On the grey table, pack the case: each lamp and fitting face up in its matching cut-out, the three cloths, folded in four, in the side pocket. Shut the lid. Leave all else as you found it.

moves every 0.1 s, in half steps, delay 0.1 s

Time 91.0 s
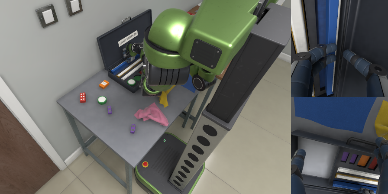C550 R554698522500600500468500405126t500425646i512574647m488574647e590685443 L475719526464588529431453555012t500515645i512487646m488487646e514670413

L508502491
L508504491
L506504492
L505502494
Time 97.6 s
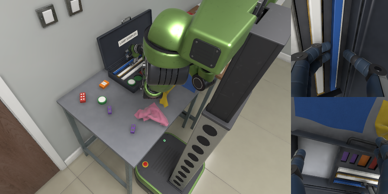C550 R554698522500600500468500405126t500425646i512574647m488574647e590685443 L480718522467591526430458557022t500516645i512477649m488476650e516672411

Li500508497m500509496
hold
L499498498m500504499
hold
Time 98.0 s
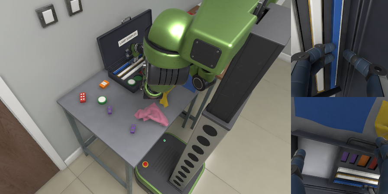C550 R554698522500600500468500405126t500425646i512574647m488574647e590685443 L480718522467591526430458557014t500516645i512485646m488485647e516672411

Li500501500
Lt500509500i500492500m500491500
Lt500518500i500483500m500483500
L501496498499500496500t500525500i500477500m500477500
L503496495496500495500t500527500i500473500m500473500
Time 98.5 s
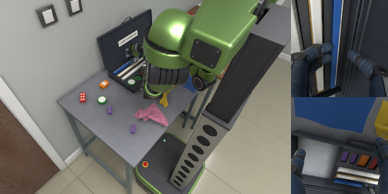C550 R554698522500600500468500405126t500425646i512574647m488574647e590685443 L480718522467591526430458557043t500531646i512471647m488471647e515672411

L505494494496500495500t500527500i500472500m500472500
L506494492496500493500t500526500i500475500m500471500
L506494492496500493500t500519499i500479499m500480499
L506494492494500493500t500512499m500488499
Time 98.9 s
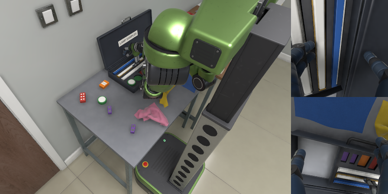C550 R554698522500600500468500405126t500425646i512574647m488574647e590685443 L481717521471593523428463558107t500563646i512440647m488438647e515672411

L507494494494500493500
L507494494496500493500
L506494492496498493500i500499500
L506496492496500493500
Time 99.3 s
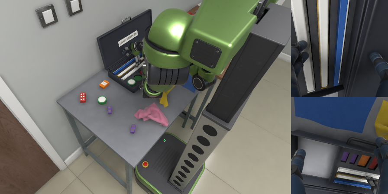C550 R554698522500600500468500405126t500425646i512574647m488574647e590685443 L482716520475595520426467559117t500568645i512434646m488434647e515671412

L507494494494500493500
L507494494494500493500
L507494494494500493500
L506494492496500493500
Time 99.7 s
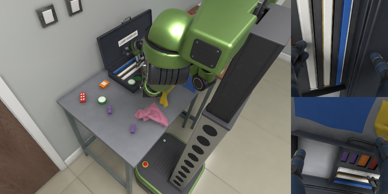C550 R554698522500600500468500405126t500425646i512574647m488574647e590685443 L483716519478596517425472560118t500568645i512433646m488434647e515671413

L506494492496500493500
L506494492496500493500
L507496494496500493500
L507498494494500493500
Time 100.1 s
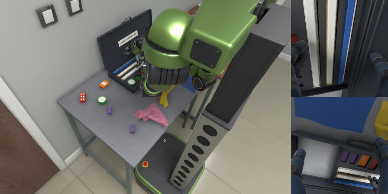C550 R554698522500600500468500405126t500425646i512574647m488574647e590685443 L485715518482597515424477561118t500568645i512433646m488434647e514670413

L505500494494500493500
L502500493494500493500
L503500495496500493500
L503500495496500493500
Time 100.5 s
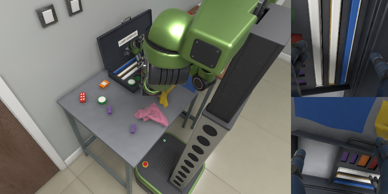C550 R554698522500600500468500405126t500425646i512574647m488574647e590685443 L485715518486598511423482562118t500568645i512433646m488434647e514669414

L505500494495500491500
L503500495494500493500
L503502495494500493500
L503502495494500493500
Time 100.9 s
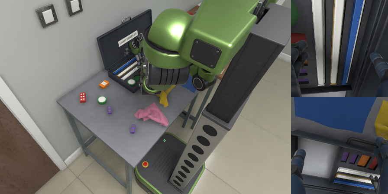C550 R554698522500600500468500405126t500425646i512574647m488574647e590685443 L486716517491599508423488562118t500568645i512433646m488434647e513668416

L505502494496500493500
L505502494496500493500
L505502494496500493500
L503500495494500493500
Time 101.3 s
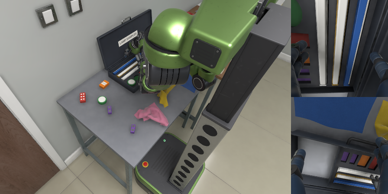C550 R554698522500600500468500405126t500425646i512574647m488574647e590685443 L487717516495600505422493563118t500568645i512433646m488434647e512668417

L503500495494500493500
L503500495494500493500
L503502495496500493500
L503502495496500493500
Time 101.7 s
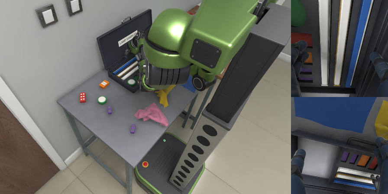C550 R554698522500600500468500405126t500425646i512574647m488574647e590685443 L487717516499600501422498563118t500568645i512433646m488434647e512666418

L503502495496500493500
hold
hold
hold
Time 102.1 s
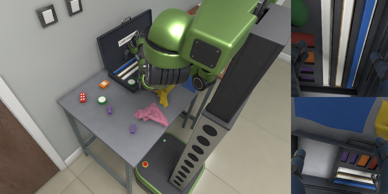C550 R554698522500600500468500405126t500425646i512574647m488574647e590685443 L488717516502600499422502563118t500568645i512433646m488434647e511666419

L503504495
L503510495
L503516495501500502500
L503518495
L503520495
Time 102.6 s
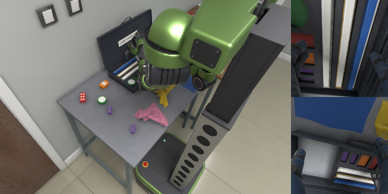C550 R554698522500600500468500405126t500425646i512574647m488574647e590685443 L488719515502600499422502563118t500568645i512433646m488434647e511666419

L503518495501498502500
L501516498
L501514498
L501512498
